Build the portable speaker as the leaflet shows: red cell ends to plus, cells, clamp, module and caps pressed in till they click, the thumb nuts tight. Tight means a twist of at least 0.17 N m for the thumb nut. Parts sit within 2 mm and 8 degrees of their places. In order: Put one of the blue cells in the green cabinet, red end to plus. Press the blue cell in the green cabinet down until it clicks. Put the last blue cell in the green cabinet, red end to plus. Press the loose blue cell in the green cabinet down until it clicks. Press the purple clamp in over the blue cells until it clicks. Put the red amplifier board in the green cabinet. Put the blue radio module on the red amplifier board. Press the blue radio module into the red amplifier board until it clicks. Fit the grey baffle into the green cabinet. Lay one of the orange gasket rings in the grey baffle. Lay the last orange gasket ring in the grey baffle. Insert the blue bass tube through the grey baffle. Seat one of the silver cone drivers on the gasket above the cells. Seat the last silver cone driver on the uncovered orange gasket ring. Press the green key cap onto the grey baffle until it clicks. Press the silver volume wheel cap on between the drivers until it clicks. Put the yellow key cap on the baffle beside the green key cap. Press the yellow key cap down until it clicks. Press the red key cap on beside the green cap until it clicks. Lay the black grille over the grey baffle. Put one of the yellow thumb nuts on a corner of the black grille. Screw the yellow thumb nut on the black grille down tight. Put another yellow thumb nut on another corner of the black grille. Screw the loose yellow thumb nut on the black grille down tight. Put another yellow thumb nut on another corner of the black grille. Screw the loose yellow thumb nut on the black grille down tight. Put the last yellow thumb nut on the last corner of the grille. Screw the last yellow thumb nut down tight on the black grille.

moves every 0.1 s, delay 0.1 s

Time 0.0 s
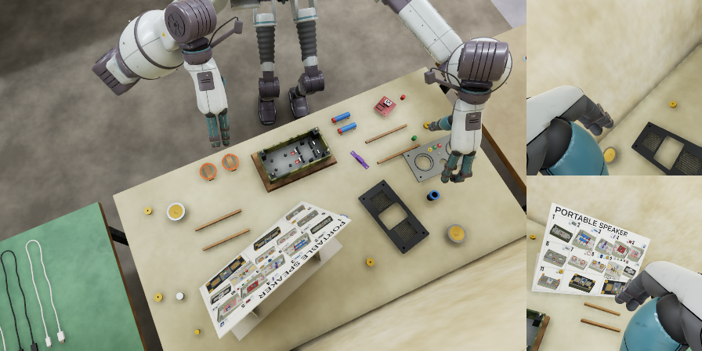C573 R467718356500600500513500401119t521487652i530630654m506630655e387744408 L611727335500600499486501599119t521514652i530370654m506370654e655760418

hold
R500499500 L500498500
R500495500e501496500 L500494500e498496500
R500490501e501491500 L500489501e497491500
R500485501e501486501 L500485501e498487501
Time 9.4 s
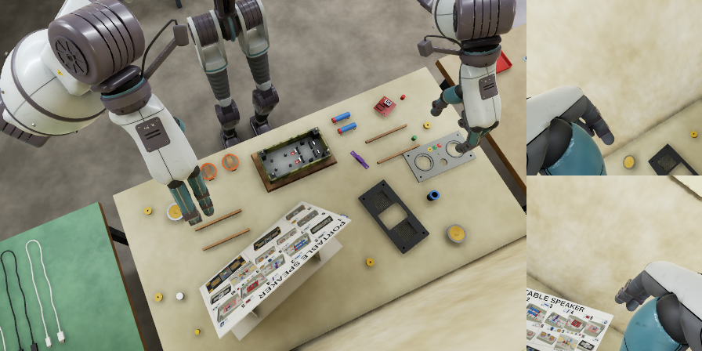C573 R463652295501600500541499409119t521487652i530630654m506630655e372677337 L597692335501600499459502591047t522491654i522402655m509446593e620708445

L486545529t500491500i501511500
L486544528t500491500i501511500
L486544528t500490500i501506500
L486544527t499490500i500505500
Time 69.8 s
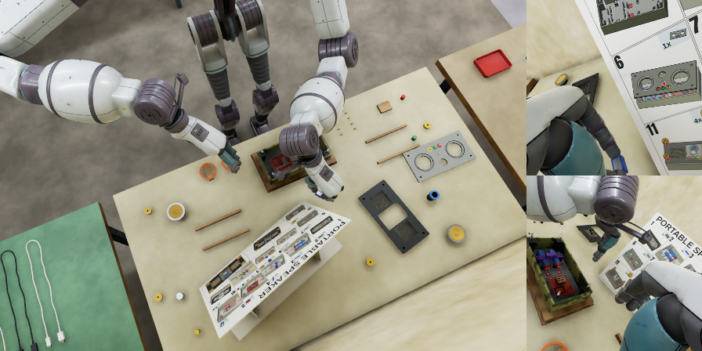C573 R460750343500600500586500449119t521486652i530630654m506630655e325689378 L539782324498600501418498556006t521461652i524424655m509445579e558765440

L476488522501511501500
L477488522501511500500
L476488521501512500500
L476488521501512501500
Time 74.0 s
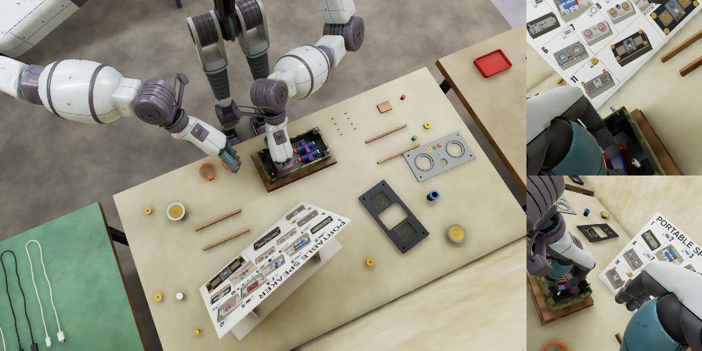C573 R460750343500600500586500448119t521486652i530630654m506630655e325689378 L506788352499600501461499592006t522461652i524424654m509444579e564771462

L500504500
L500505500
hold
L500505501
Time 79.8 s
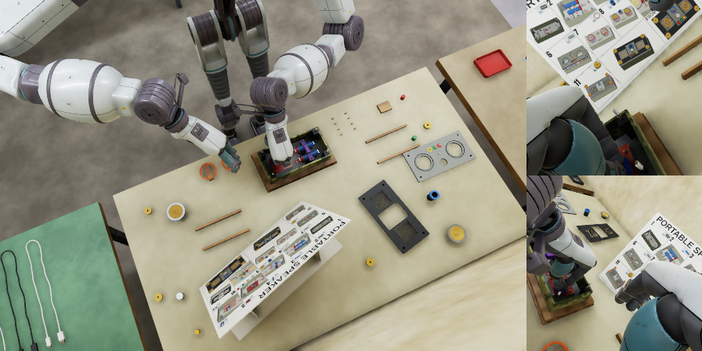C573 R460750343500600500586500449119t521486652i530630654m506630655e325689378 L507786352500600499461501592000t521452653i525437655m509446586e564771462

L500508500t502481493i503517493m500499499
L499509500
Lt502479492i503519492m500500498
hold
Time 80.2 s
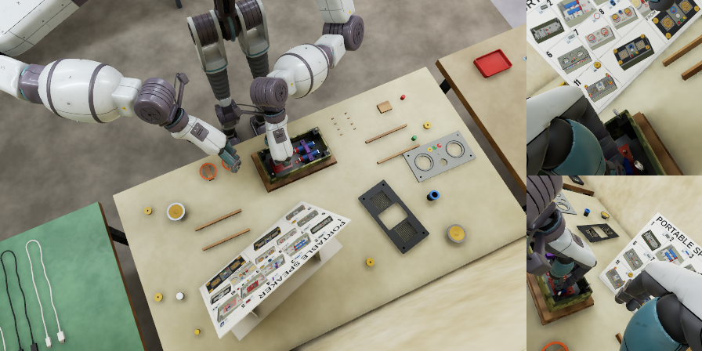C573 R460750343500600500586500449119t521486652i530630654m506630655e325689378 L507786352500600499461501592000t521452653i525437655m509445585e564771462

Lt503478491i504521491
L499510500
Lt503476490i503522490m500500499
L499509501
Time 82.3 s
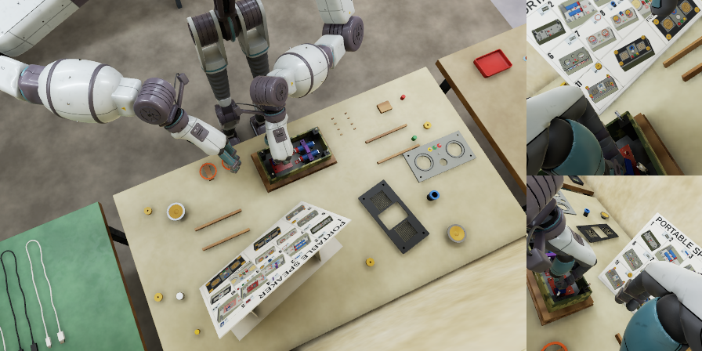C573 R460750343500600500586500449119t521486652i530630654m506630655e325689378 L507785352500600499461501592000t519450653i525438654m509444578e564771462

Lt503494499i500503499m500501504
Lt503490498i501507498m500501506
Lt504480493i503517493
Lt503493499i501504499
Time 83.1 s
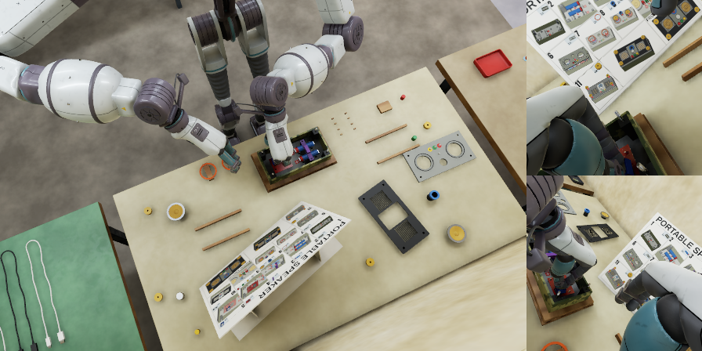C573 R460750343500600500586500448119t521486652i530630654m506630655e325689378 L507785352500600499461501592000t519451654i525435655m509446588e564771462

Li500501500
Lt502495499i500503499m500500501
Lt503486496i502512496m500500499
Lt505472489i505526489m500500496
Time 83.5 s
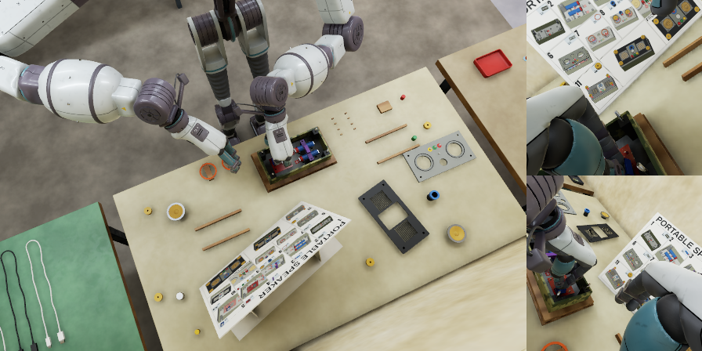C573 R460750343500600500586500448119t521486652i530630654m506630655e325689378 L507785352500600499461501592000t519450654i525435655m509446592e564771462

Lt506463482i507538479
Lt503497499i500502499m500500496
Lt508464483i508537480m500500496
Lt505485495i502513495
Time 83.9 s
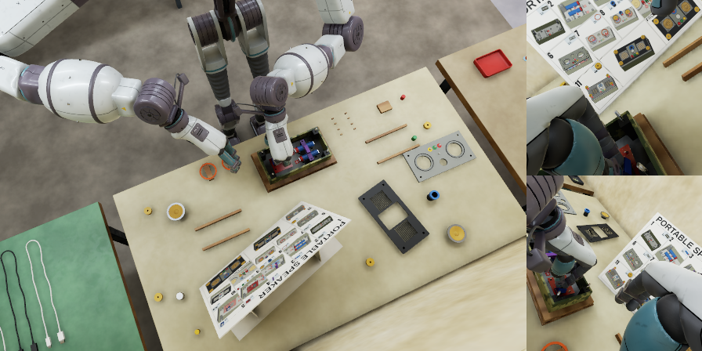C573 R460750343500600500586500448119t521486652i530630654m506630655e325689378 L507785352500600499461501592000t518449653i525436655m509446587e564771462

L500497500t504493497i501506497m500501500
L501494500t505507499i499491500m500500505
L502495499501502503500t504516501i498483501m500499508
L502499499502503505500t503516501i498483501m500499506
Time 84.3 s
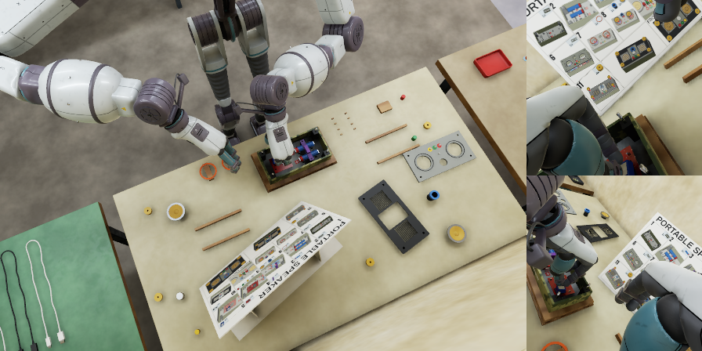C573 R460750343500600500586500448119t521486652i530630654m506630655e325689378 L507783352500600499461500592000t520452652i525433654m509446588e564771461

L503500499502502506500
L503501499502502506500
L503501499502503506500
L502501500502503506500
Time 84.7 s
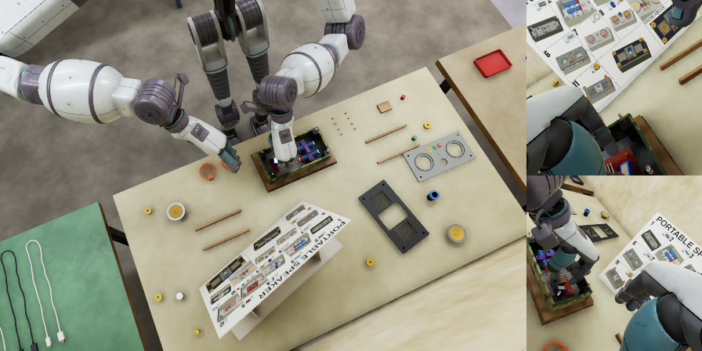C573 R460750343500600500586500449119t521486652i530630654m506630655e325689378 L508783352491600503465494594013t521465653i523418655m509446593e566770462

L502500499502503507500
L503500499502503507500
L503501499502502506500
L502501499502502506500e507497502
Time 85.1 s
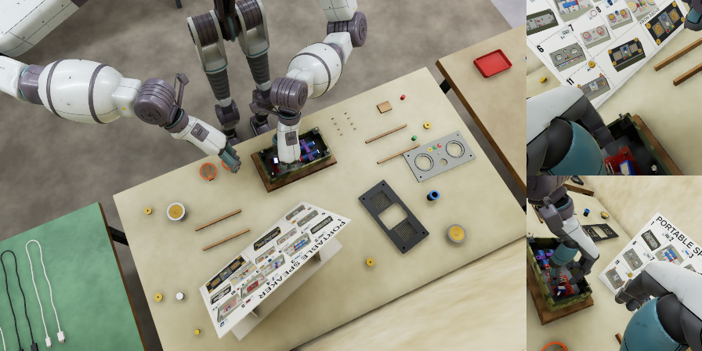C573 R460750343500600500586500449119t521486652i530630654m506630655e325689378 L508783351481598506471488595014t521466653i523418655m509446593e568770464

L502501499502503506500
L503500499502503506500
L502501499502502505500
L502500499501501503500
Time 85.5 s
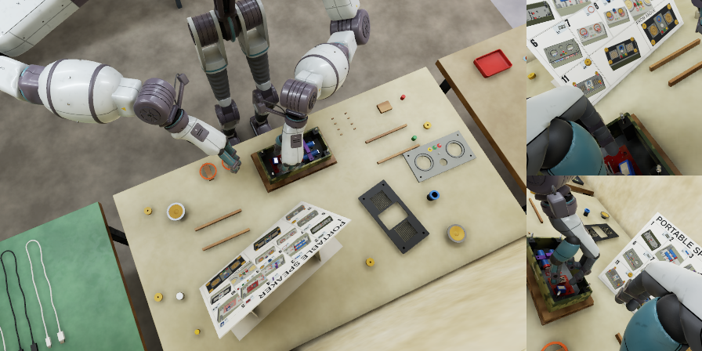C573 R460750343500600500586500448119t521486652i530630654m506630655e325689378 L509784351473596510476483595014t521466653i523418655m509446593e570769465

hold
L500500500500500501500
hold
hold
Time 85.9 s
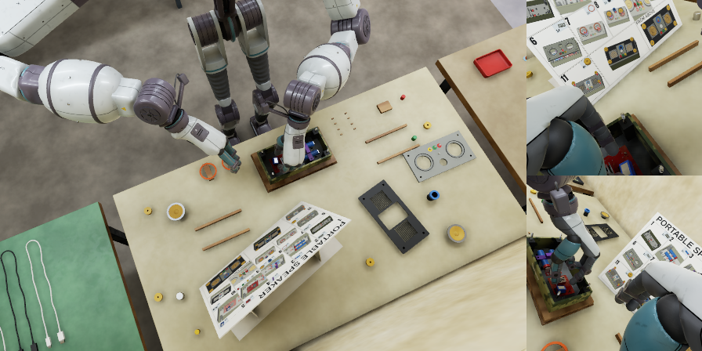C573 R460750343500600500586500449119t521486652i530630654m506630655e325689378 L509784351472595510476482596014t521466653i523418655m509446593e570769465

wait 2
L500501501
L499502501498499499500
L498502502497498499500
L498503502497498499500
L498503502496498498500
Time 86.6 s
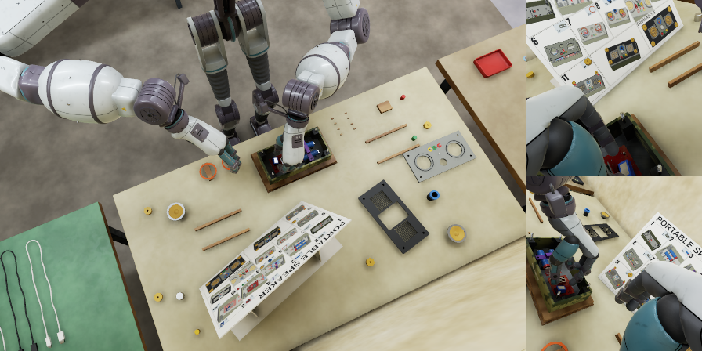C573 R460750343500600500586500449119t521486652i530630654m506630655e325689378 L509784351472596507474485596014t521466653i523418655m509446593e570770468

L498503502496498498500
L498503501
L499504501
L499506500
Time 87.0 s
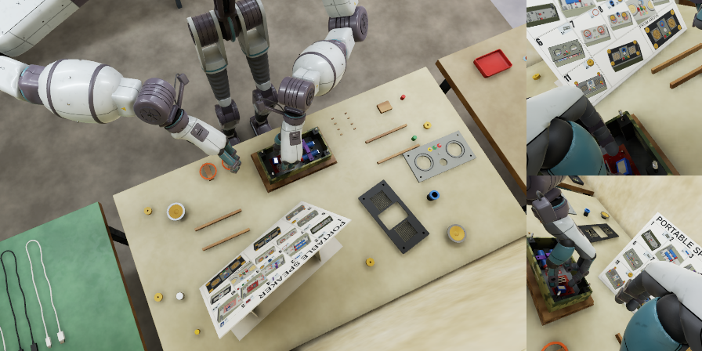C573 R460750343500600500586500449119t521486652i530630654m506630655e325689378 L508785352474597503472490595014t521466653i523418655m509446593e569770470

L498506500
L498505500
L499505500
hold
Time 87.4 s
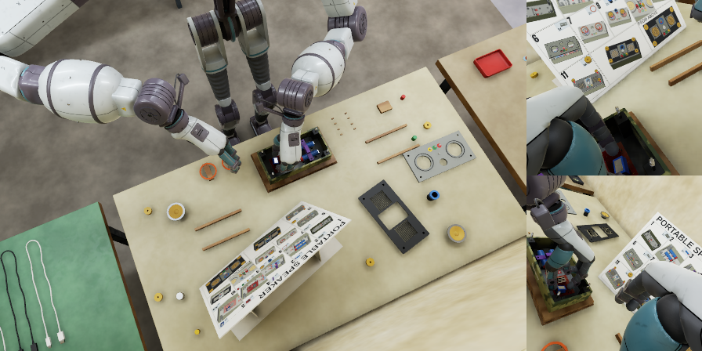C573 R460750343500600500586500448119t521486652i530630654m506630655e325689378 L507788352474597503472490595014t521466653i523418655m509446593e568771470

hold
Lt500497500i500503500
L499502501t500494500i500506500
hold
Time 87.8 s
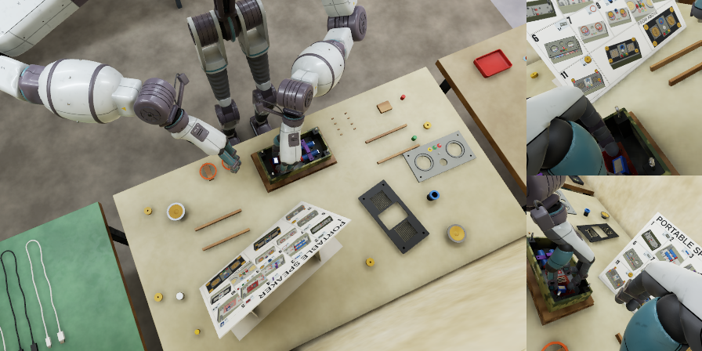C573 R460750343500600500586500448119t521486652i530630654m506630655e325689378 L507788352474597502472490596012t521465653i523419655m509446593e568771471

Lt500500499i501507500
Lt500501500
Lt501494499i501505499
Lt501488498i501508497m500500496
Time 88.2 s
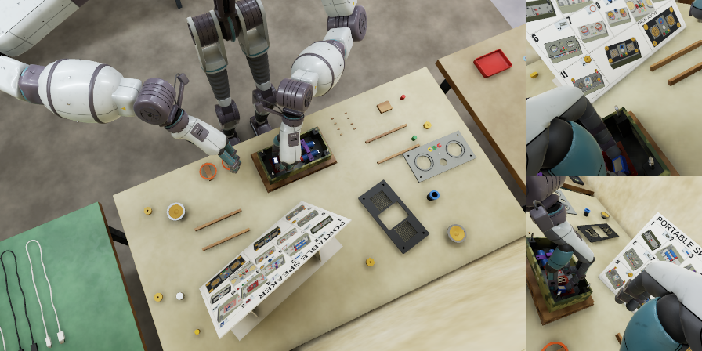C573 R460750343500600500586500448119t521486652i530630654m506630655e325689378 L507788352474597502472490595009t521465653i524425656m509446593e568771471

Lt502484496i502511496
Lm500500496
Lt501486496m500500496
Lt501487497m500500496
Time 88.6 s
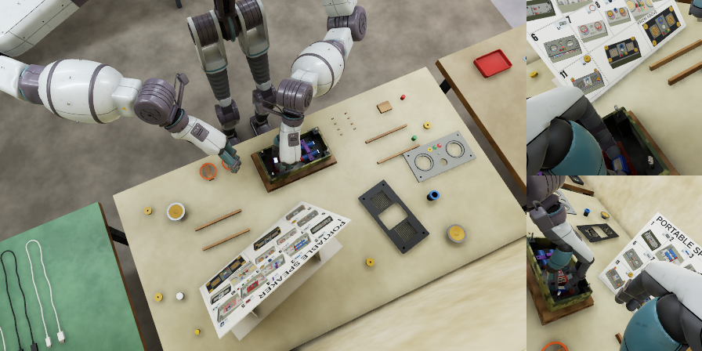C573 R460750343500600500586500449119t521486652i530630654m506630655e325689378 L507788352474597503472490595007t521462653i524425655m509445589e568771471

Lm500500496
hold
Lm500500496
L500498500
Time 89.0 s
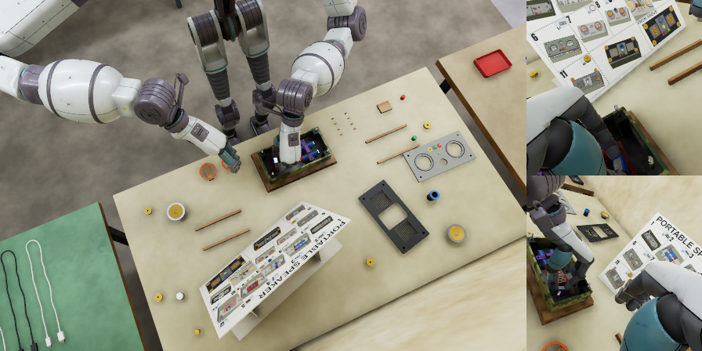C573 R460750343500600500586500448119t521486652i530630654m506630655e325689378 L507788352474597503472490595007t521462653i524425655m509445584e568771471

L500496500500499499500m500500496
L499496499500497497500
L498497500501496494500t502491498i501508498m500499498
L498499500502496493500t501494499i500505499
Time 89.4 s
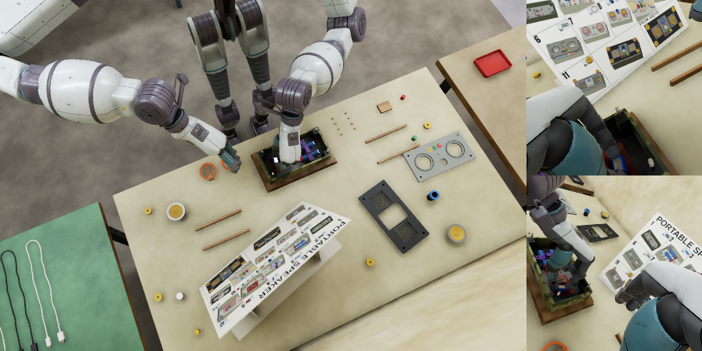C573 R460750343500600500586500448119t521486652i530630654m506630655e325689378 L507787352477597502469490595006t521462653i524425655m509445579e566771469

L499499500502495493500t501493498i500505498m500500501
L499499500503495492500t501494498
L499499499503495492500i501506498m500500502
L498500499502495492500t501493498i501508498
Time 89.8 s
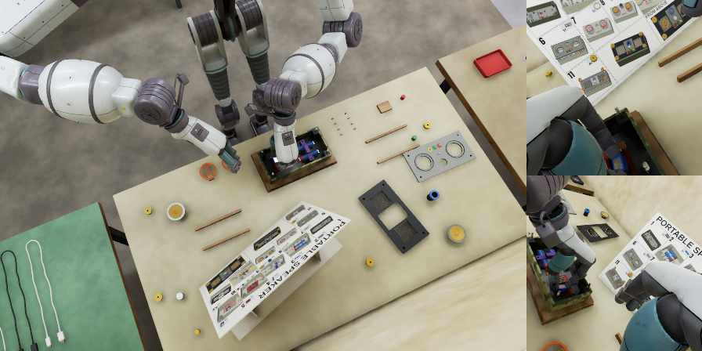C573 R460750343500600500586500448119t521486652i530630654m506630655e325689378 L507787352486599504462491592007t522462653i524424655m509445580e564772465

L498500500502496493500t501494499i501507499m500499500
L498500500503496493500i501506499
L498500499503495493500
L498500499503496494500i501506498m500501501
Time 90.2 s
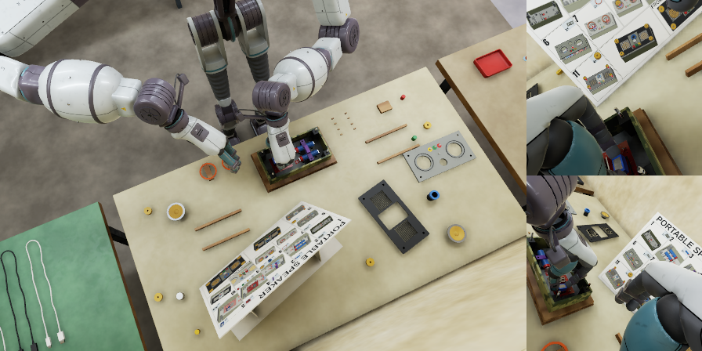C573 R460750343500600500586500448119t521486652i530630654m506630655e325689378 L507786352497600508454492589008t522462653i524424655m509444580e559772458

L499500500502498496500
L500500500501499498500
hold
hold
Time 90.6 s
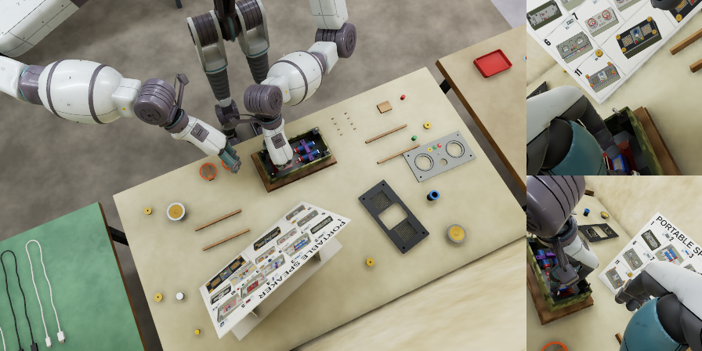C573 R460750343500600500586500449119t521486652i530630654m506630655e325689378 L507787352502599510451492587007t522462653i524424655m509445581e557772455

hold
hold
L500499500
hold
hold
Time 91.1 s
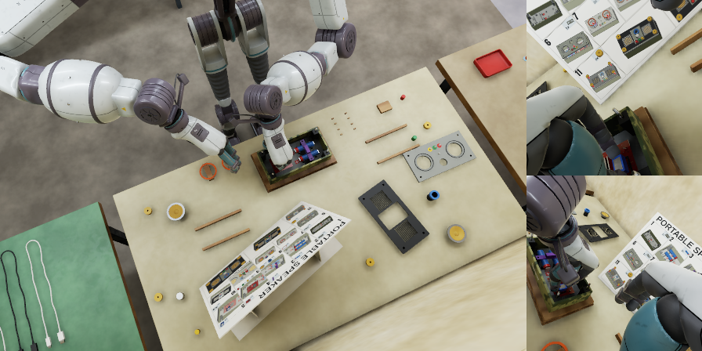C573 R460750343500600500586500448119t521486652i530630654m506630655e325689378 L507786352502599510451492587007t522462653i524424655m509445581e557772455

hold
L499501500
L499502500500502499500
hold
L500502500501501499500
L500502500
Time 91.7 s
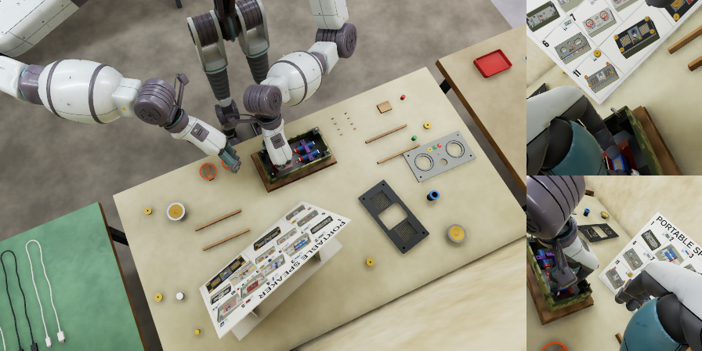C573 R460750343500600500586500448119t521486652i530630654m506630655e325689378 L506787352503599510452492588007t522462653i524424655m509445581e558772455

L500502500
L500502500
L500502500499500500500
hold
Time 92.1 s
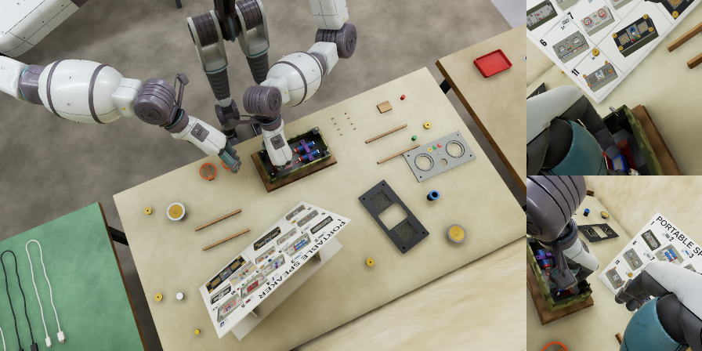C573 R460750343500600500586500448119t521486652i530630654m506630655e325689378 L506788352503599511453492588007t522462653i524424655m509445581e558772455

L500501501498500500500
hold
hold
L500501500
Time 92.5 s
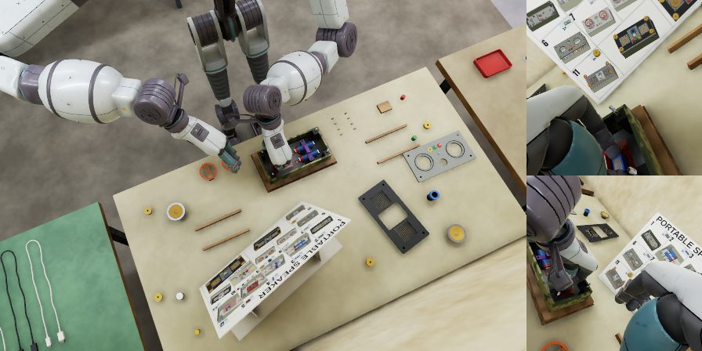C573 R460750343500600500586500448119t521486652i530630654m506630655e325689378 L507788352503600509453494588007t522462653i524424655m509445581e558772457

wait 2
Lt500497499i500503499
Lt500499500i500500501
L500501499t500501500i500499500
hold
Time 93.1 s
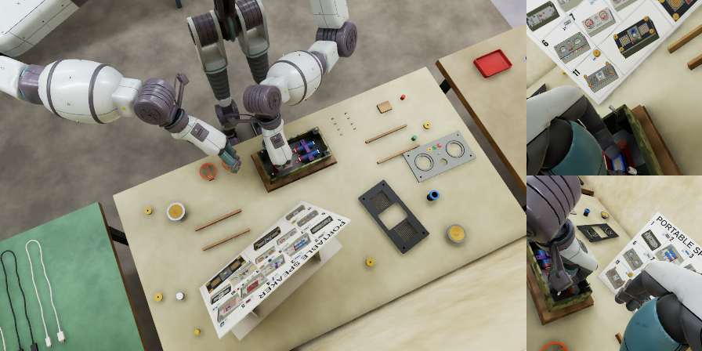C573 R460750343500600500586500448119t521486652i530630654m506630655e325689378 L506788352503600509453494588008t522463653i524424655m509445581e558772457

Lt500501500i500498500
Li500498500
Lt500502500i499497500
Li499496500
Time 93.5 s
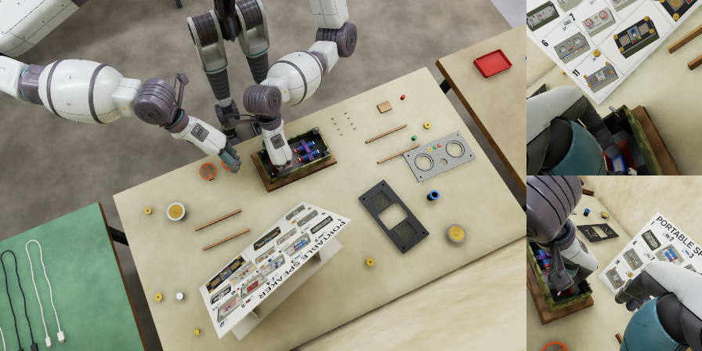C573 R460750343500600500586500449119t521486652i530630654m506630655e325689378 L507788352503600509453494588010t521464654i524424655m509445581e558772456

hold
Lt501502500i500496501
hold
L500500500t501503500
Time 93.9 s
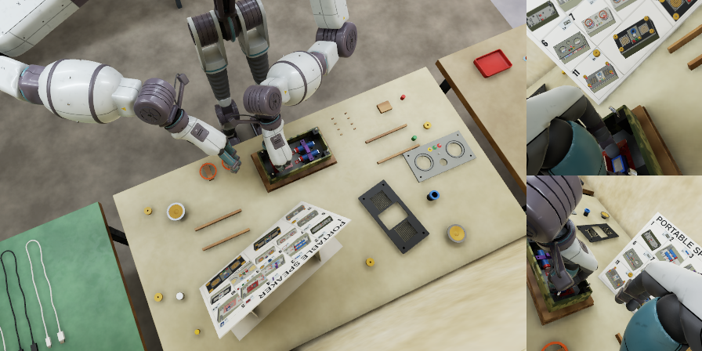C573 R460750343500600500586500449119t521486652i530630654m506630655e325689378 L507788352503600509453494588011t521464653i523422654m509445581e558772456

hold
Lt500503500
L500498500t500503500e503498496
L500494500
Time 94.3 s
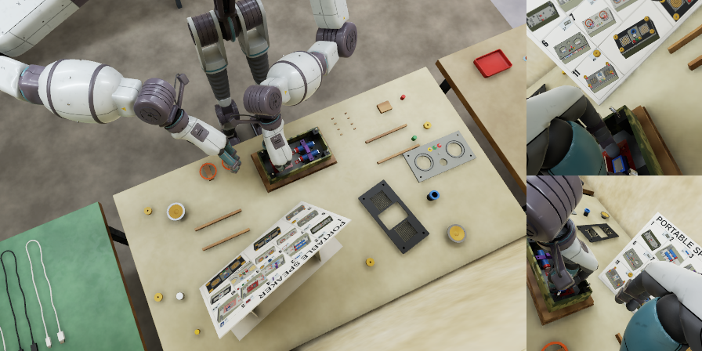C573 R460750343500600500586500448119t521486652i530630654m506630655e325689378 L507788352503600509453494588012t522465653i524421655m509445581e558772456

L500492500498502500500i499500500
L500494501495504502500t500499500m500500503
L500498502493505503500t500497500m500499505
L500499502494504503500m500500505
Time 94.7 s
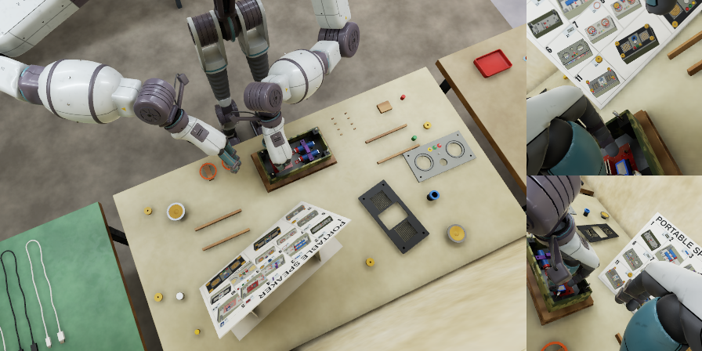C573 R460750343500600500586500448119t521486652i530630654m506630655e325689378 L506785351503600506455496589015t522467653i523419655m509445582e561771457

L499499501496503502500t499498500m500499505
Lm500500503
Lm500500503
Lm500500503
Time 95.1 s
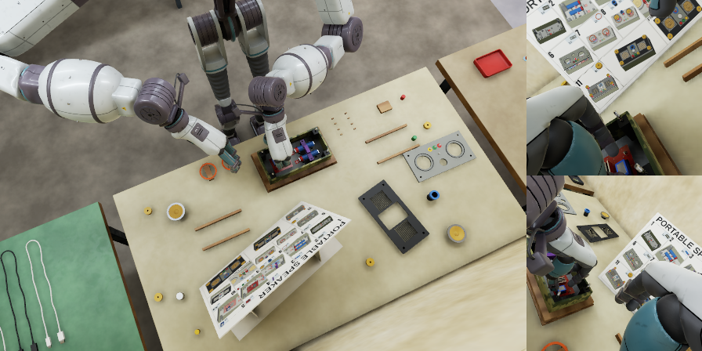C573 R460750343500600500586500448119t521486652i530630654m506630655e325689378 L506785352500600499459501591012t521464653i523419655m509445588e563771461

hold
Lt500497500i501505499m500501503
Lt500496500i501507499
Lt500496500i501506500
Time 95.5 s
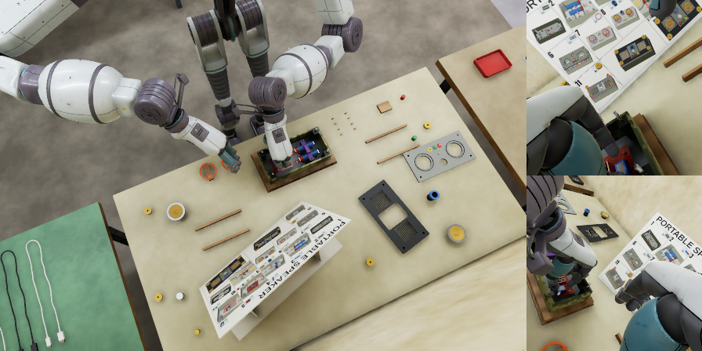C573 R460750343500600500586500449119t521486652i530630654m506630655e325689378 L506785352500600499459501591009t521463653i523422655m509445592e563771461

Lt500496500i500504500
Lt500496500i500504500
Lt500496500i501505500
Lt500496500
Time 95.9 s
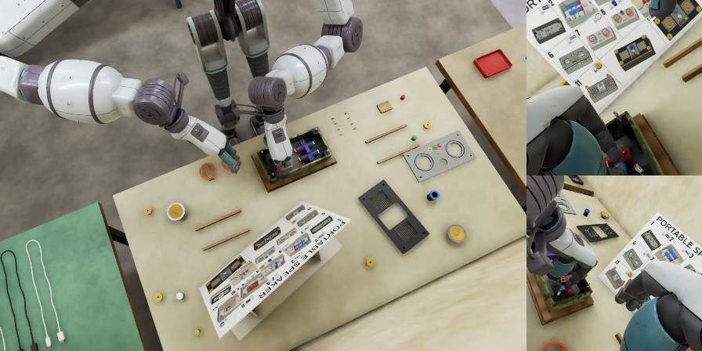C573 R460750343500600500586500449119t521486652i530630654m506630655e325689378 L506785352500600499459501591000t522458653i524428655m509446593e563771461

Lt500496500i501505500
Lt500496500i500505500
L500502500t500496500
L500505500t500496500
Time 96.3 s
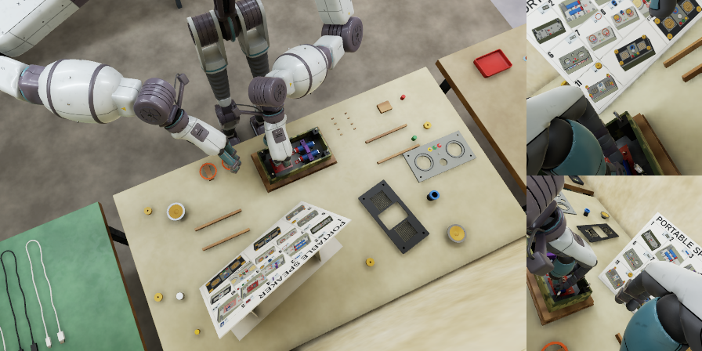C573 R460750343500600500586500449119t521486652i530630654m506630655e325689378 L506785352500600499459501591000t522453653i525434655m509446593e563771461

L500506500
L501506500t500494498i501508498m500500499
L501506500t501493497i502509497m500500497
Lt501492497i502510497
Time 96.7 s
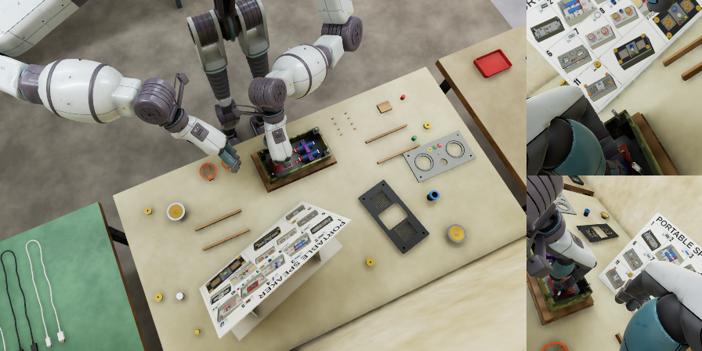C573 R460750343500600500586500448119t521486652i530630654m506630655e325689378 L506786352500600499459501591000t522452653i525436655m509446591e563771462

Lt501491497m500500497
L500506500t501490497i501509497m500500497
Lt501489496i502510496
Lt501488496i502511496m500500498
Lt501487496i502513495
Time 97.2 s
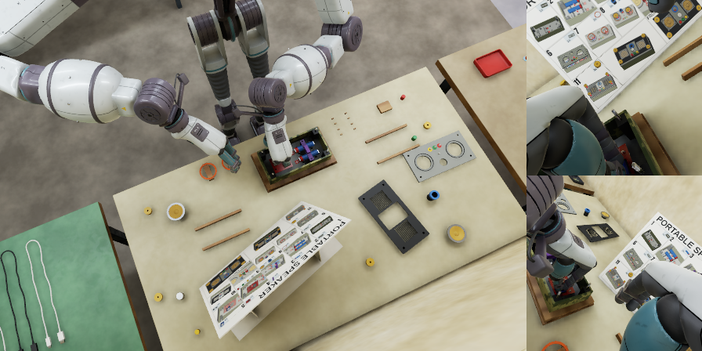C573 R460750343500600500586500449119t521486652i530630654m506630655e325689378 L506786352500600499459501591000t522452653i526436655m509446587e563771462

Lt501486496i502514495m500500499
Lt501485495i502515494m500500499
hold
L500499499t501486496i502514495
L500498499t500494498i500505498m500500503
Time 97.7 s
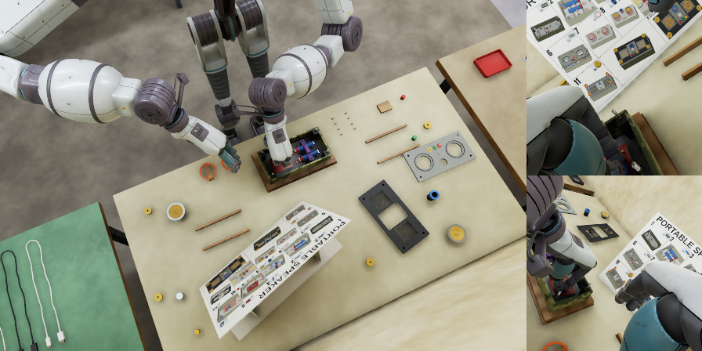C573 R460750343500600500586500448119t521486652i530630654m506630655e325689378 L506786352500600499459501591000t522452653i526436655m509446586e563772462

L500492499t500503500i498491501m499500506
L500482500t500506500i498489500m499500506
L500478500t500507500
L500481501m500500502
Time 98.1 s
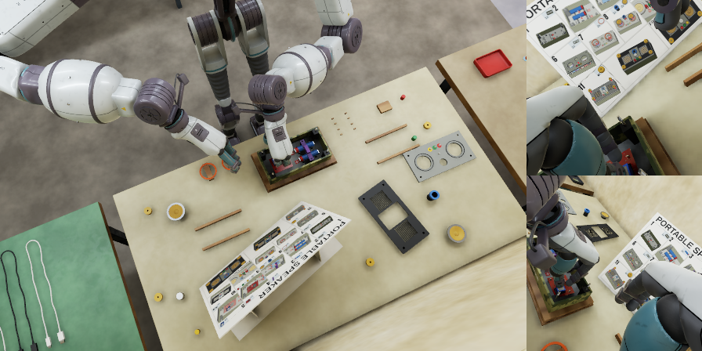C573 R460750343500600500586500448119t521486652i530630654m506630655e325689378 L506780352500600499459501591000t522457653i524427655m508446592e563771459

L500487500t500502500
hold
hold
hold
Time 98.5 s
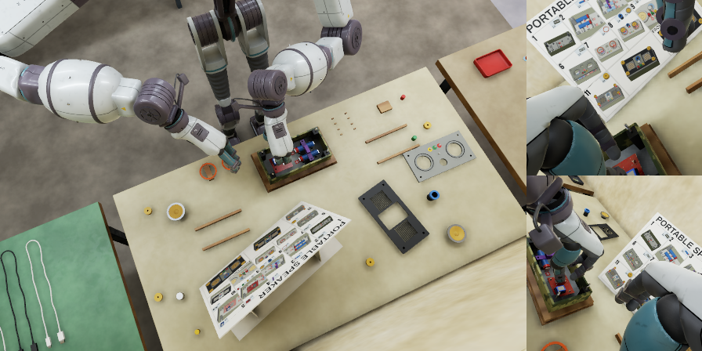C573 R460750343500600500586500448119t521486652i530630654m506630655e325689378 L506776352500600499459501591003t522459653i524425655m508446593e562771457

hold
Lt500501501i499497501
Lt499512503i498484503
Lt499532503i497465502
Lt500546499i498455497
Lt501540496i500463495
